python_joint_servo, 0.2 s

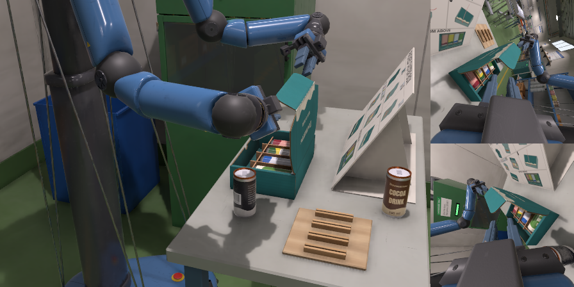R joints 23 13 81 73 -111 -33, 494 -174 1085, 4 95 -31, 51 -28 -81, 24. L joints 21 14 81 71 -111 -36, 499 168 1087, 2 -94 -33, -56 -28 78, 24. Torso joints 845. Base. Camera 725 -1092 1447, -33 85 -42, 94 35 -2
right.servo_j([0.398, 0.235, 1.418, 1.268, -1.938, -0.584])
right.gripper.move(0.024)
left.servo_j([0.375, 0.251, 1.417, 1.248, -1.940, -0.623])
left.gripper.move(0.024)
torso.move(0.845)
base.move(0.000, 0.000, 0.000)

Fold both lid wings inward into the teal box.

right.servo_j([0.387, 0.239, 1.474, 1.205, -1.941, -0.684])
left.servo_j([0.360, 0.256, 1.471, 1.180, -1.938, -0.730])
